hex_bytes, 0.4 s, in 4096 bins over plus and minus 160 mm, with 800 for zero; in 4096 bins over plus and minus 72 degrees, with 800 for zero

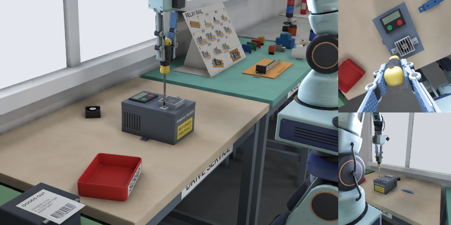R 0 319 1287, 0 100 1, 66 0 75, 30. Base. Camera 593, 1 36 93, 100 -3 0

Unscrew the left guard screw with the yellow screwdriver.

8008187FE8037FD280D69800800800
